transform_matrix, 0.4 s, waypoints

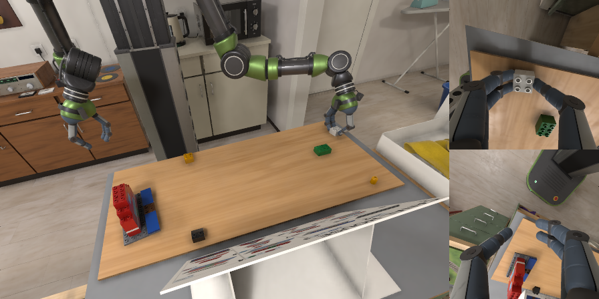R 318 -152 140, 0 0 -100, -65 76 0, 37, tips 0 -28 146, 12 27 146, -12 27 146. L 308 695 29, 0 -1 -100, 96 27 0, 25, tips 0 20 144, 12 -22 146, -12 -22 146. Camera 941 230 547, -76 4 -64, 13 99 -9
right matrix: -0.761 -0.649 -0.001 0.318 -0.649 0.761 -0.002 -0.152 0.002 0.000 -1.000 0.140; gripper: 0.037; thumb: 0.000 -0.028 0.146; index: 0.012 0.027 0.146; middle: -0.012 0.027 0.146
left matrix: -0.270 0.963 -0.003 0.308 0.963 0.269 -0.006 0.695 -0.005 -0.005 -1.000 0.029; gripper: 0.025; thumb: 0.000 0.020 0.144; index: 0.012 -0.022 0.146; middle: -0.012 -0.022 0.146

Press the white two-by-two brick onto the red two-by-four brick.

right matrix: -0.762 -0.647 -0.002 0.318 -0.647 0.762 0.003 -0.153 0.000 0.003 -1.000 0.139; thumb: 0.000 -0.027 0.145; middle: -0.012 0.026 0.146
left matrix: -0.270 0.963 -0.003 0.315 0.963 0.269 -0.006 0.677 -0.005 -0.005 -1.000 0.051; gripper: 0.010; thumb: 0.000 -0.007 0.131; index: 0.012 0.002 0.137; middle: -0.012 0.002 0.137
